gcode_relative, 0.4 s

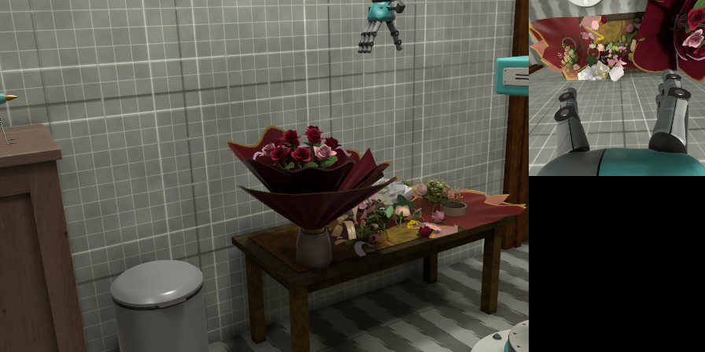R 481 229 570, 0 0 -100, 0 100 0, 106, tips 0 -64 122, 19 62 123, 0 62 123, -19 62 123. Camera -715 1235 604, 86 -43 -25, -46 -89 -6

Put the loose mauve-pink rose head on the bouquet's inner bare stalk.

G91 G1 X5.4 Y-13.2 Z-17.0 A0.2 B1.0 C2.5 S100.7
M100 (thumb) 0.0 7.0 0.0
M100 (index) 0.0 -7.0 0.0
M100 (middle) 0.0 -7.0 0.0
M100 (ring) 0.0 -7.0 0.0
